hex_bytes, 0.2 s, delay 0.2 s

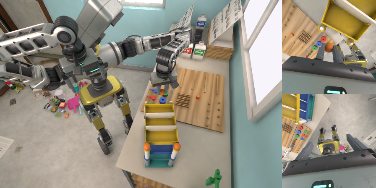R -216 430 403, 0 100 0, -85 0 -52, 110. L 80 600 488, 1 100 0, -98 1 -22, 25. Base. Camera 929, -3 78 62, 100 4 0

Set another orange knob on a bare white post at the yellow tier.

80080080080080080000083C97E83A8137F27B5DD5800800800
